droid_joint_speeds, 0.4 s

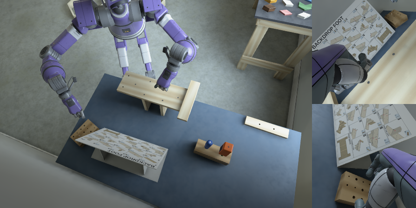R joints 83 62 -38 99 69 -72 -1, 575 -325 147, 3 -11 -99, 90 43 -2, 32, tips 16 14 111, 16 79 111, 6 43 74, -10 40 66. L joints 94 33 -24 96 -111 102 171, 568 169 252, 0 1 -100, -66 75 1, 0, tips 41 -82 87, 21 -43 64, 5 -40 64, -10 -37 59. Torso joints 346. Base. Camera 1086 115 1194, -42 0 -91, 16 98 -8

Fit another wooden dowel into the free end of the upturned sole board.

[0.18, -0.42, -0.17, -0.75, -0.59, 0.18, -0.05, 0.88, 0.003, 0.034, -0.003, 0.003, -0.020, 0.001, 0.000, 0.000, 0.000, 0.000, 0.000, 0.000, 0.00, 0.00, 0.00, 0.00, 0.00, 0.00, 0.00, 1.00, 0.000, 0.000, 0.000, 0.000, 0.000, 0.000, 0.000, 0.000, 0.000, 0.000, 0.000, 0.000, 0.000, 0.000, 0.000, 0.000]
